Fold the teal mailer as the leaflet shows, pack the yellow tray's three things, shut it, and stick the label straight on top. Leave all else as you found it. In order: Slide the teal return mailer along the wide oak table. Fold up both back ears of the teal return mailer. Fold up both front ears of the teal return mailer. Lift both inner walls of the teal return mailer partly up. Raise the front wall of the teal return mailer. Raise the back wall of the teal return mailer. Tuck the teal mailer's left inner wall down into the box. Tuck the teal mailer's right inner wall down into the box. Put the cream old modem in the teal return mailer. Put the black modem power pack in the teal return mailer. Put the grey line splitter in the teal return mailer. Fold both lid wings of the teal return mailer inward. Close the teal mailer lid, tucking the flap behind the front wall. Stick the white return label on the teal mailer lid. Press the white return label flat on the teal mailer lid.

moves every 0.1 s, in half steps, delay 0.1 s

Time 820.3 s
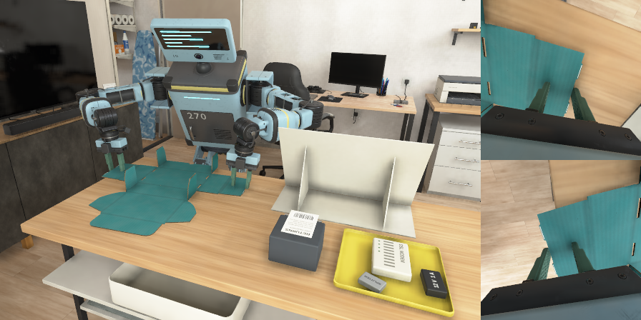C522 R379640563508600498596491472042e332584628 L503640526491600502596509472042e570582569

R506494497e500490498 L492496503
R508486497 L490488503
R512478496 L486480504
R514476498 L484476504500500500500
R518472497500500500500 L481472505500500498500
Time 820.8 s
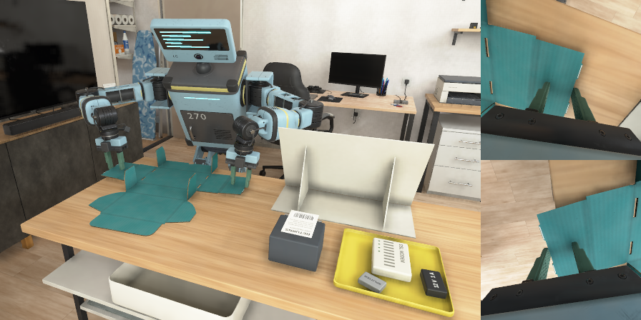C522 R379638563508600498596492472043e332582628 L503638526492600502596508472043e570582569

R521470495501500506500 L479470507499502494507e480480487
R525470494504500514506 L475470508496502486500e471474482
R525476492504500516500 L475476508495502483500
R512494496500498502500 L488494504500502498500
R496514501496498484500 L504514499505502517500
